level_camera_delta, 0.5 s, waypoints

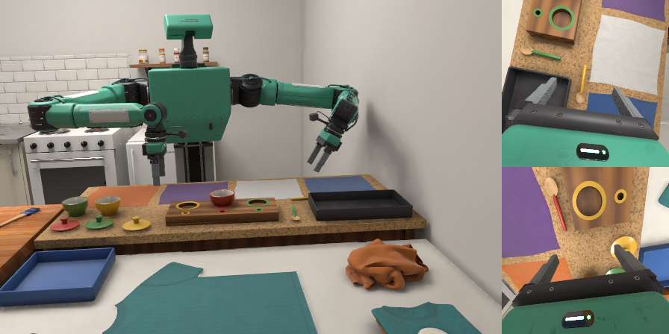R -312 377 1378, 0 100 -1, 6 -1 -100, 110. L 209 373 1475, -50 86 -3, -5 1 100, 110. Base. Camera 503, -1 25 97, 100 3 0

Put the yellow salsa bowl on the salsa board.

R323522510501500500500 L499500500 B500500500
